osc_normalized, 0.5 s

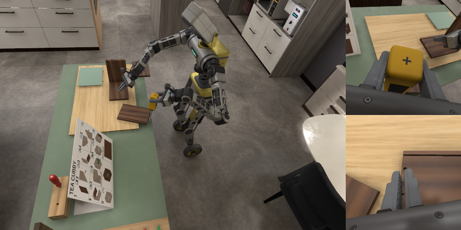R 638 -4 969, 70 10 -71, 13 -99 0, 6. L 483 320 1178, 73 -50 -47, -57 -82 0, 42. Base. Camera 709 1097 2019, -27 -58 -77, -95 30 11

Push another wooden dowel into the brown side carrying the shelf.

[0.159, 0.039, -0.105, -0.004, 0.000, 0.010, 1.00, -0.003, 0.000, -0.001, 0.000, 0.000, 0.000, 0.42, 0.000, 0.000, 0.000]
